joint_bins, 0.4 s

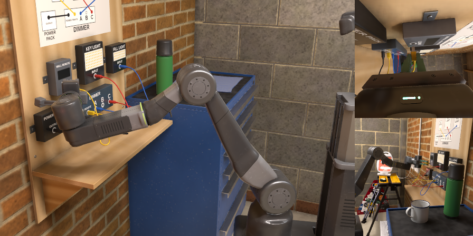R joints -16 42 61 -91 88 13, 715 -40 239, 32 -95 1, 1 1 100, 13. Torso joints 278. Base. Camera 188 1148 589, 15 -93 -33, -99 -16 1

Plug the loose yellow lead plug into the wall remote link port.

129 134 120 126 130 126 0 128 128 128 128
